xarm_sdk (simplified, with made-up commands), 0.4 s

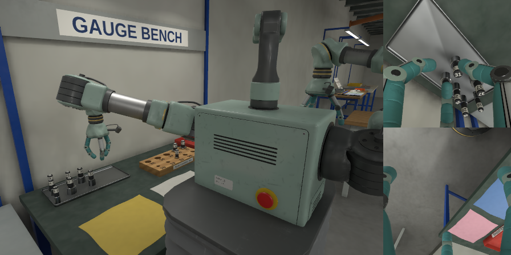R 452 -21 1181, 0 0 -100, 0 100 0, 142, tips 0 -82 147, 71 41 147, -71 41 147. L -41 701 994, 1 0 -100, -26 -97 0, 36, tips 0 26 146, 23 -13 147, -22 -13 146. Base. Camera -482 -213 1372, 73 63 -26, 65 -76 0
right.set_servo_cartesian([452.4, -21.0, 1181.3, -180.0, -0.2, 179.9])
right.set_gripper_position(850)
right.move_thumb(0.0, -81.8, 146.7)
right.move_index(70.7, 40.8, 146.7)
right.move_middle(-70.7, 40.8, 146.7)
left.set_servo_cartesian([-40.9, 701.4, 993.9, 179.9, -0.6, -15.2])
left.set_gripper_position(217)
left.move_thumb(0.0, 26.2, 146.3)
left.move_index(22.7, -13.0, 146.8)
left.move_middle(-22.5, -13.3, 146.2)
base.move(0.0, 0.0, 0.0)

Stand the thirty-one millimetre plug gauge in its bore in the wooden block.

right.set_servo_cartesian([452.6, -20.8, 1181.3, -179.9, -0.2, 179.8])
left.set_servo_cartesian([-88.7, 715.3, 961.4, 179.9, -0.3, -15.2])
left.move_thumb(0.0, 26.3, 146.2)
left.move_index(22.5, -13.0, 146.7)
left.move_middle(-22.5, -13.4, 146.2)
base.move(0.0, -0.1, 0.0)
